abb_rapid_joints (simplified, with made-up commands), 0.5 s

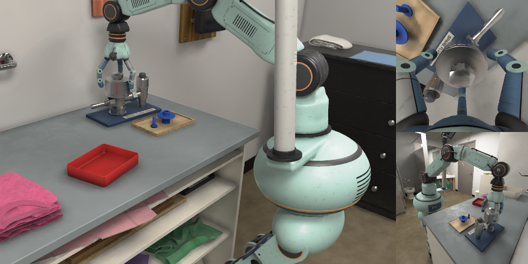R joints -10 47 57 -1 68 2, 625 112 132, -1 0 -100, 99 14 -1, 103, tips 0 -60 147, 51 30 147, -51 30 147. Torso joints 268. Base. Camera -522 1158 607, 55 -74 -39, -79 -61 7
MoveAbsJ [-9.9,46.7,57.0,-1.3,68.5,2.0], v10, fine, tool0;
g_MoveTo 103.0;
Set_thumb [0.0,-59.6,146.8];
Set_index [51.3,30.0,146.9];
Set_middle [-51.3,30.0,146.9];
Set_torso [268.2];
Set_base [0.0,0.0,0.0];

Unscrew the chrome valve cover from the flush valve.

MoveAbsJ [-9.9,46.6,57.1,-1.2,68.4,2.0], v10, fine, tool0;
g_MoveTo 69.2;
Set_thumb [0.0,-39.3,145.1];
Set_index [25.4,14.2,143.0];
Set_middle [-25.1,14.3,142.9];
Set_base [-0.1,0.0,0.0];
